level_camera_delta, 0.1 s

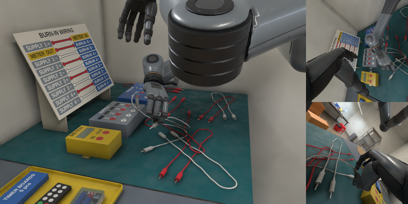R 9 356 761, -15 91 -39, 20 -35 -91, 0, tips 17 33 108, 25 55 110, 6 45 63, -14 43 57. L -36 91 725, -16 98 -14, 38 -7 -92, 96, tips 17 13 122, 29 -106 123, 6 -107 125, -18 -107 121. Base. Camera 424, 0 35 94, 100 0 0

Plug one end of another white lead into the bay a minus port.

R498491527502511485501t502513494i499488493m500500500r500500499 L500500500
